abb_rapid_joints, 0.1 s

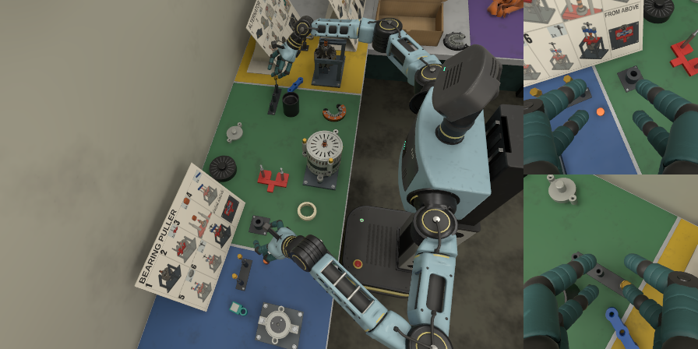R joints 77 65 -77 63 -71 58 -131, 627 -448 158, 53 32 -79, 51 -86 -1, 26, tips 19 -21 131, 19 21 131, -19 21 131, -19 -21 131. L joints 80 91 -75 126 -95 53 -77, 494 297 236, 61 -28 -74, -42 -91 0, 47, tips 19 32 131, 19 -32 131, -19 -32 131, -19 32 131. Torso joints 707. Base. Camera 333 563 1198, 21 -43 -88, -97 -22 -12
T_ROB_R: MoveAbsJ [76.5,65.3,-77.1,62.7,-70.9,57.6,-131.2], vmax, fine, tool0;
T_ROB_R: g_MoveTo 26.1;
T_ROB_R: Set_thumb [18.8,-21.3,130.7];
T_ROB_R: Set_index [18.6,20.9,131.1];
T_ROB_R: Set_middle [-18.6,20.8,131.0];
T_ROB_R: Set_ring [-18.6,-21.0,131.0];
T_ROB_L: MoveAbsJ [80.2,91.2,-74.9,126.0,-95.2,52.7,-77.5], vmax, fine, tool0;
T_ROB_L: g_MoveTo 47.2;
T_ROB_L: Set_thumb [18.7,31.9,131.3];
T_ROB_L: Set_index [18.6,-31.6,131.1];
T_ROB_L: Set_middle [-18.6,-32.0,131.1];
T_ROB_L: Set_ring [-18.6,32.2,131.0];
Set_torso [706.7];
Set_base [0.0,0.0,0.0];

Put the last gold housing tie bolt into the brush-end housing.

T_ROB_R: MoveAbsJ [75.8,62.1,-77.0,56.0,-71.2,56.2,-132.8], vmax, fine, tool0;
T_ROB_R: g_MoveTo 26.0;
T_ROB_R: Set_index [18.6,20.2,131.2];
T_ROB_R: Set_middle [-18.6,20.3,131.0];
T_ROB_R: Set_ring [-18.6,-20.6,130.9];
T_ROB_L: MoveAbsJ [80.2,91.3,-74.9,126.1,-95.1,52.7,-77.6], vmax, fine, tool0;
T_ROB_L: Set_thumb [18.7,31.6,131.6];
T_ROB_L: Set_index [18.6,-31.8,131.2];
T_ROB_L: Set_middle [-18.6,-32.3,131.4];
T_ROB_L: Set_ring [-18.6,32.5,131.3];
Set_base [0.1,0.1,0.0];
